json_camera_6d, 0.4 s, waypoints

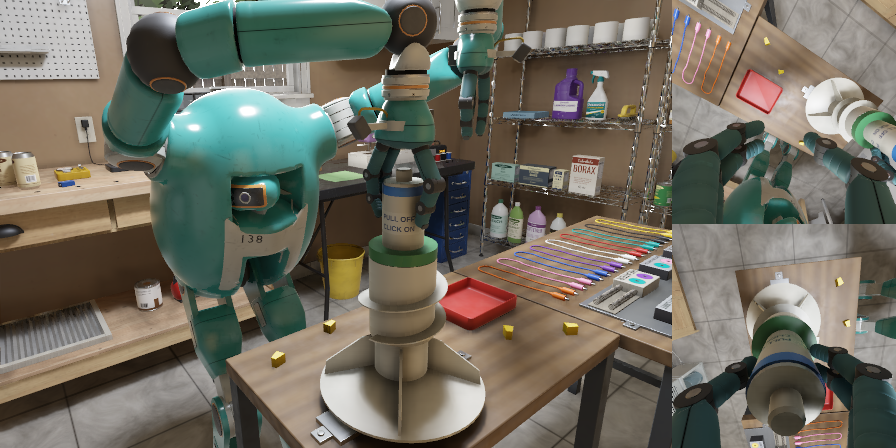R 91 -19 610, 2 95 30, -56 -23 80, 56, tips 0 -37 146, 12 36 147, -12 36 147. L 228 -162 755, 2 96 29, -44 27 -86, 42, tips 0 30 145, 12 -29 146, -12 -29 146. Base. Camera 459, -3 -96 -29
{"right": {"position": [0.091, -0.019, 0.610], "rotation": [-0.831, 0.184, -0.526, -0.556, -0.235, 0.797], "gripper": 0.056, "thumb": [0.000, -0.037, 0.146], "index": [0.012, 0.036, 0.147], "middle": [-0.012, 0.036, 0.147]}, "left": {"position": [0.228, -0.162, 0.755], "rotation": [0.899, 0.108, -0.424, -0.437, 0.274, -0.857], "gripper": 0.042, "thumb": [0.000, 0.030, 0.145], "index": [0.012, -0.029, 0.146], "middle": [-0.012, -0.029, 0.146]}, "base": [0.000, 0.000, 0.000]}

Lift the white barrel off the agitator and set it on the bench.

{"right": {"position": [0.091, -0.022, 0.610], "rotation": [-0.830, 0.184, -0.526, -0.557, -0.234, 0.797], "gripper": 0.033, "thumb": [0.000, 0.008, 0.127], "index": [0.012, -0.001, 0.135], "middle": [-0.012, 0.000, 0.135]}, "left": {"position": [0.227, -0.162, 0.755], "rotation": [0.899, 0.108, -0.424, -0.437, 0.275, -0.857], "gripper": 0.042, "thumb": [0.000, 0.030, 0.145], "index": [0.012, -0.029, 0.146], "middle": [-0.012, -0.029, 0.146]}, "base": [0.000, 0.000, 0.000]}
